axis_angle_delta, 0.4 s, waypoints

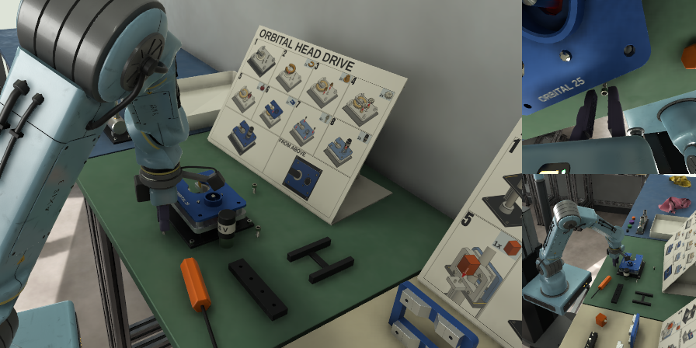R 353 206 32, 0 0 -100, -7 -100 0, 18. Base. Camera 221 -458 542, 36 77 -52, 92 -40 5

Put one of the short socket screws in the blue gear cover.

position: 0.0 0.1 -0.5; rotation: 0.44 -0.88 0.16 0.1
base: 0.0 0.0 0.0
